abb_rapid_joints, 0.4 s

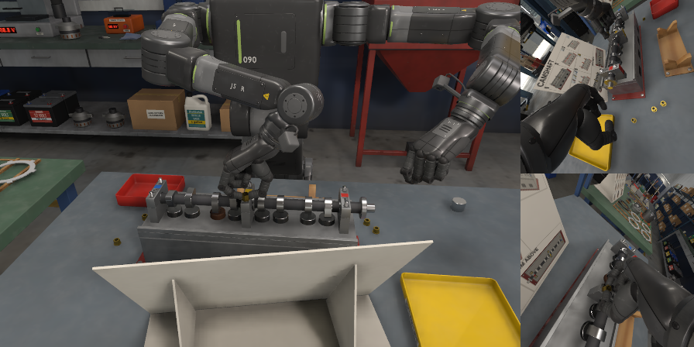R joints 89 -6 -100 66 79 -115 158, 468 7 162, 0 0 -100, 4 -100 0, 2, tips 18 34 106, 19 58 107, 6 43 71, -10 40 63, -21 39 57. L joints 97 82 -105 104 116 -53 -49, 404 358 181, 0 0 -100, -51 86 0, 12, tips 17 -28 106, 17 -66 108, 6 -44 74, -10 -41 66, -21 -39 59. Torso joints 342. Base. Camera 1079 128 582, -86 -13 -50, -13 99 -2
T_ROB_R: MoveAbsJ [88.8,-5.9,-100.2,66.3,79.0,-114.6,157.8], vmax, fine, tool0;
T_ROB_R: g_MoveTo 1.7;
T_ROB_R: Set_thumb [17.7,33.9,105.6];
T_ROB_R: Set_index [19.2,58.0,107.1];
T_ROB_R: Set_middle [6.4,43.2,71.2];
T_ROB_R: Set_ring [-9.7,39.9,63.4];
T_ROB_R: Set_little [-20.9,39.1,57.1];
T_ROB_L: MoveAbsJ [96.6,82.1,-104.9,103.9,115.6,-53.4,-48.7], vmax, fine, tool0;
T_ROB_L: g_MoveTo 11.8;
T_ROB_L: Set_thumb [16.9,-28.0,106.3];
T_ROB_L: Set_index [17.3,-66.1,108.0];
T_ROB_L: Set_middle [6.4,-43.5,73.7];
T_ROB_L: Set_ring [-9.6,-40.7,66.0];
T_ROB_L: Set_little [-20.9,-38.8,59.3];
Set_torso [342.2];
Set_base [0.0,0.0,0.0];

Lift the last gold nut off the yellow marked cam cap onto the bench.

T_ROB_R: MoveAbsJ [91.7,3.9,-103.0,89.4,63.3,-101.6,130.6], vmax, fine, tool0;
T_ROB_R: g_MoveTo 0.0;
T_ROB_R: Set_thumb [18.7,43.8,101.6];
T_ROB_R: Set_index [20.8,47.0,102.3];
T_ROB_R: Set_middle [6.4,43.3,66.4];
T_ROB_R: Set_ring [-9.7,39.8,58.8];
T_ROB_R: Set_little [-19.9,39.1,54.3];
T_ROB_L: MoveAbsJ [96.6,82.0,-104.9,103.9,115.6,-53.4,-48.7], vmax, fine, tool0;
T_ROB_L: g_MoveTo 11.4;
T_ROB_L: Set_thumb [17.0,-27.8,106.7];
T_ROB_L: Set_index [17.2,-66.0,108.0];
T_ROB_L: Set_middle [6.4,-43.6,73.9];
T_ROB_L: Set_ring [-9.6,-40.7,65.5];
T_ROB_L: Set_little [-20.5,-38.7,58.7];
Set_base [0.1,0.0,0.0];
